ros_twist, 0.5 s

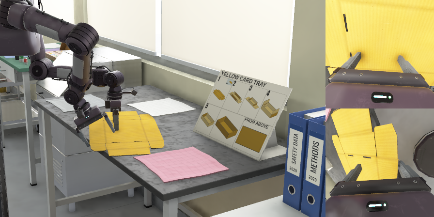R 372 -139 826, 47 0 -88, -88 0 -47, 110. L 447 64 815, 0 0 -100, 0 -100 0, 110. Base. Camera 342 -2146 1523, 14 95 -28, 99 -14 0

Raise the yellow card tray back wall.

right_twist: {linear: {x: 0.004, y: 0.001, z: 0.010}, angular: {x: 0.00, y: 0.00, z: 0.00}}
right_gripper: {position: 0.110}
left_twist: {linear: {x: 0.000, y: 0.000, z: 0.000}, angular: {x: 0.00, y: 0.00, z: 0.00}}
left_gripper: {position: 0.110}
cmd_vel: {linear: {x: 0.000, y: 0.000}, angular: {z: 0.000}}
